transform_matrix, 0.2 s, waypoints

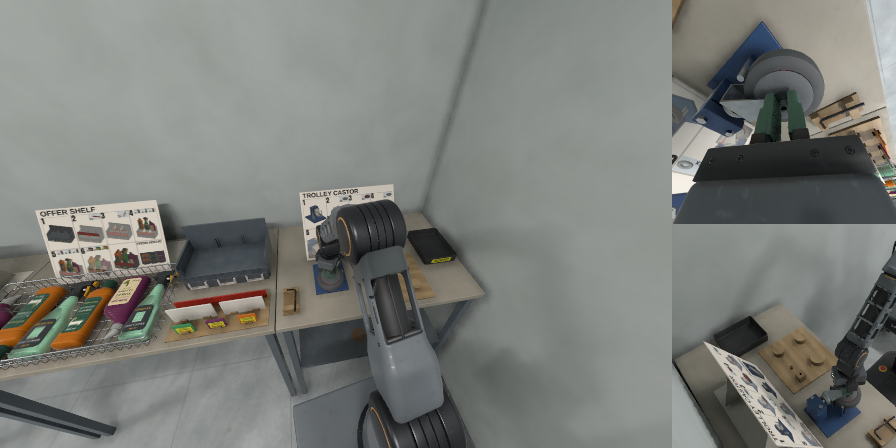R 534 5 922, -1 -1 -100, -82 57 0, 12. Base. Camera 22 141 1582, 74 -23 -63, -30 -96 0
matrix: -0.574 -0.819 -0.005 0.534 -0.819 0.574 -0.008 0.005 0.010 0.000 -1.000 0.922; gripper: 0.012
base: 0.000 0.000 0.000

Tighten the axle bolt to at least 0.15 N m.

matrix: -0.819 -0.574 0.000 0.534 -0.574 0.819 -0.010 0.005 0.006 -0.008 -1.000 0.922; gripper: 0.009
